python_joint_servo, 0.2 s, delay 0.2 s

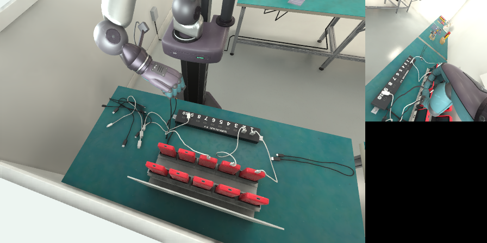R joints 21 17 12 108 -139 -69 62, 428 62 302, -1 9 -100, 0 100 9, 0, tips 18 36 106, 20 48 107, 7 45 63, -10 43 56, -22 42 51. Torso joints 747. Base. Camera 736 211 754, -42 -18 -89, -29 96 -6
arm.servo_j([0.361, 0.301, 0.211, 1.881, -2.425, -1.211, 1.075])
arm.gripper.move(0.000)
arm.move_thumb(0.018, 0.036, 0.106)
arm.move_index(0.020, 0.048, 0.107)
arm.move_middle(0.007, 0.045, 0.063)
arm.move_ring(-0.010, 0.043, 0.056)
arm.move_little(-0.022, 0.042, 0.051)
torso.move(0.747)
base.move(0.000, 0.000, 0.000)

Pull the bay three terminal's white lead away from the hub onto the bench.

arm.servo_j([0.362, 0.209, 0.195, 1.807, -2.440, -1.352, 1.172])
arm.move_thumb(0.019, 0.046, 0.101)
arm.move_index(0.022, 0.039, 0.101)
arm.move_little(-0.021, 0.041, 0.051)
